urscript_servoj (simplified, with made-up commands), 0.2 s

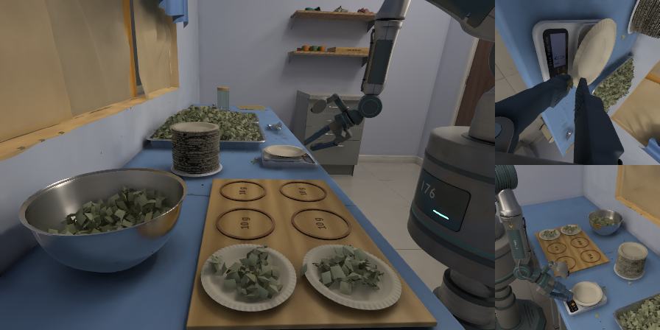R joints 72 52 124 -47 -48 87, 325 -478 76, 69 -35 -64, 61 -19 77, 12. Torso joints 221. Base. Camera 617 531 342, -6 -94 -33, -100 5 3
servoj([1.2625, 0.9034, 2.1725, -0.8277, -0.8373, 1.5239])
rq_move(221)
set_torso([0.221])
set_base([0.000, 0.000, 0.0000])

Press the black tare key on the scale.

servoj([1.1870, 0.8490, 2.1766, -0.6115, -0.6675, 1.4969])
rq_move(230)
